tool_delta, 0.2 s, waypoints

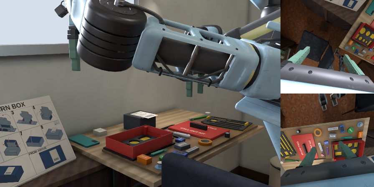R 208 202 1093, 0 100 0, -63 0 -78, 75. L -122 62 741, -1 100 0, 51 0 86, 110. Base. Camera 438, 0 19 98, 100 1 0

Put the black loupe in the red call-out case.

R509462531500500508483 L500500500 B500500500
